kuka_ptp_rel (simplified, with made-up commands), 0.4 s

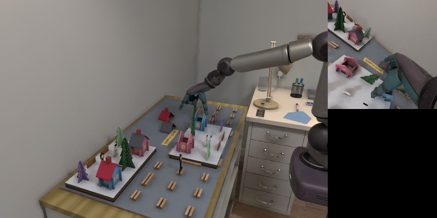R joints -24 12 -31 98 24 33 -23, 579 9 169, 5 3 -100, 100 7 6, 72, tips 15 -12 123, 16 106 124, 6 44 76, -10 40 66, -21 39 60. Torso joints 542. Base. Camera 282 1044 631, 36 -85 -39, -92 -39 0

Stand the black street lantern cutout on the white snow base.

PTP_REL {A1 -3.21, A2 -0.36, A3 -0.69, A4 0.39, A5 -3.46, A6 -0.71, A7 5.12}
GRIP(48.9)
SET_thumb({thumb_x -0.1, thumb_y 17.2, thumb_z 2.0})
SET_index({index_x 0.1, index_y -15.9, index_z 2.0})
